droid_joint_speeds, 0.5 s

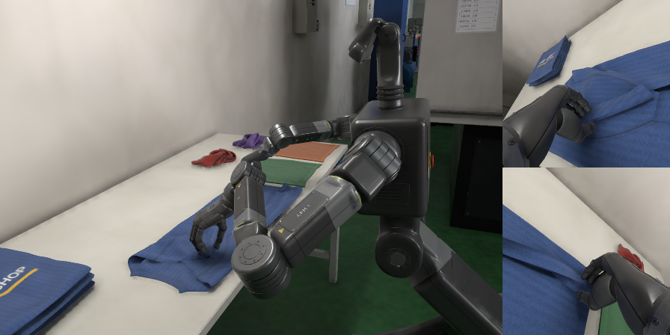R joints 65 55 -68 111 -143 68 -121, 541 -242 829, 9 0 -100, 100 -2 9, 22, tips 15 28 124, 21 66 125, 4 65 125, -13 64 122, -28 67 109. L joints 50 50 -53 128 27 -105 84, 447 245 834, 2 1 -100, -87 -49 -3, 21, tips 15 -29 124, 21 -65 125, 4 -65 125, -12 -64 122, -28 -65 109. Torso joints 229. Base. Camera -68 1110 1405, 38 -86 -33, -92 -40 -3

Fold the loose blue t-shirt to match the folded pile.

[0.05, 0.01, 0.00, 0.02, 0.25, 0.16, -0.08, 0.78, 0.001, 0.003, 0.000, 0.000, -0.001, 0.002, -0.001, -0.003, -0.001, 0.000, 0.000, 0.000, 0.000, 0.000, 0.000, 0.00, -0.01, 0.10, 0.00, 0.29, -0.07, -0.03, 0.79, 0.000, -0.002, 0.000, 0.000, 0.004, 0.000, 0.001, 0.002, -0.001, 0.000, 0.000, 0.000, 0.000, 0.000, 0.000, 0.000, 0.000, 0.000, 0.000]
